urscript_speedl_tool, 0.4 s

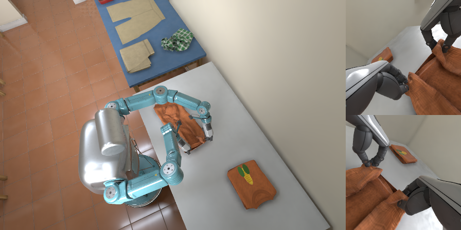R -68 1271 411, 7 100 6, 67 0 -74, 0, tips 16 43 122, 21 57 126, 3 55 124. L 63 1272 485, -8 100 -3, -38 0 93, 0, tips 16 -46 121, 22 -57 126, 5 -54 124. Base. Camera 2118, -11 88 46, 99 12 0

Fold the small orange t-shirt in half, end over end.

speedl(in_tool([0.014, -0.045, -0.070, 0.00, 0.00, 0.00]), a=5) # right
rq_move(255) # right
set_thumb([0.000, 0.003, 0.000]) # right
set_index([0.000, -0.003, -0.001]) # right
set_middle([0.002, -0.002, 0.000]) # right
speedl(in_tool([0.014, 0.047, -0.071, -0.02, 0.01, 0.00]), a=5) # left
rq_move(255) # left
set_thumb([0.000, 0.000, 0.000]) # left
set_index([0.000, 0.000, 0.000]) # left
set_middle([0.000, 0.000, 0.000]) # left
set_base([0.000, 0.000, 0.000])
